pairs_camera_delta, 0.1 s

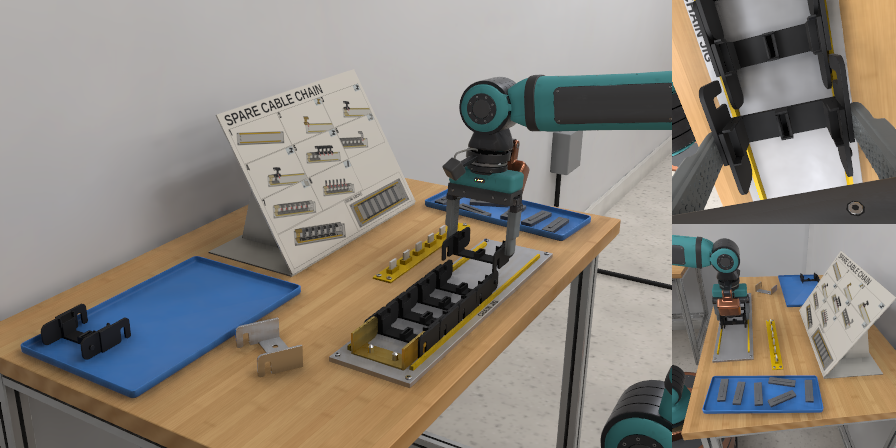R 237 27 1478, -4 96 29, -83 -19 53, 93. Camera 1504, -2 -93 -37

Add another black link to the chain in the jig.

position x=-1 y=+5 z=+2 grip=-10
